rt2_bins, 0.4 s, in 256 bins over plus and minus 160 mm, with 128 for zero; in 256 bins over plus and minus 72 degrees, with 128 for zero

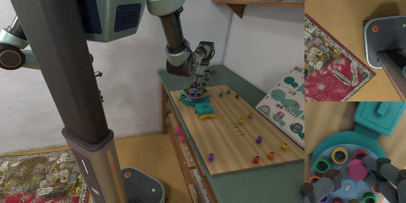R 525 -255 127, -1 0 -100, -92 39 1, 16, tips 0 -16 145, 12 17 146, -12 16 146. L 160 282 110, 0 0 -100, -17 -99 0, 126, tips 0 75 145, 12 -74 147, -12 -74 147. Base. Camera -376 -492 608, 70 47 -54, 53 -85 -4

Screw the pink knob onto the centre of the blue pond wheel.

0 154 156 122 128 128 143 254 128 128 128 128 128 128 128 128 128 128 128 128 128 128 128 0 128 128 128 128 128 128 128 128 128 128 128 128
